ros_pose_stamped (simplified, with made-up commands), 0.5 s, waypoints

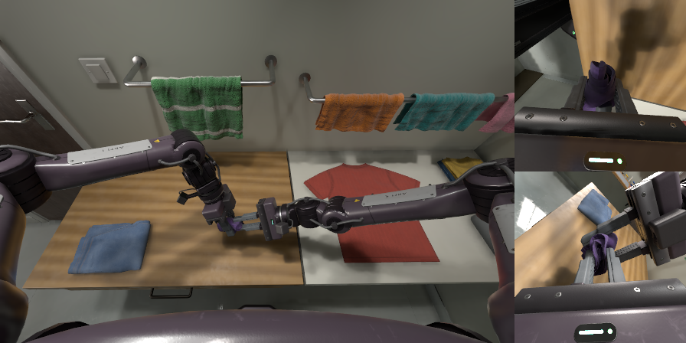R 393 54 964, 0 94 -34, 65 26 71, 17. L 390 77 951, -31 -33 -89, 95 -10 -30, 37. Base. Head 0 52. Camera 132 0 1553, 61 0 -79, 0 -100 0
right_pose: {position: {x: 0.3928, y: 0.0541, z: 0.9641}, orientation: {x: -0.285, y: -0.768, z: -0.539, w: 0.199}}
right_gripper: {position: 0.0172}
left_pose: {position: {x: 0.3897, y: 0.0774, z: 0.9507}, orientation: {x: 0.705, y: 0.670, z: -0.233, w: 0.012}}
left_gripper: {position: 0.0368}
base: {forward: 0.0000, left: 0.0000, turn_left: 0.000}
head: {pan: 0.002, tilt: 0.907}

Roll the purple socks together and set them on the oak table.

right_pose: {position: {x: 0.3931, y: 0.0544, z: 0.9636}, orientation: {x: -0.283, y: -0.768, z: -0.540, w: 0.197}}
right_gripper: {position: 0.0284}
left_pose: {position: {x: 0.3891, y: 0.0771, z: 0.9512}, orientation: {x: 0.705, y: 0.669, z: -0.234, w: 0.011}}
left_gripper: {position: 0.0305}
base: {forward: 0.0001, left: 0.0001, turn_left: 0.000}
head: {pan: 0.002, tilt: 0.905}
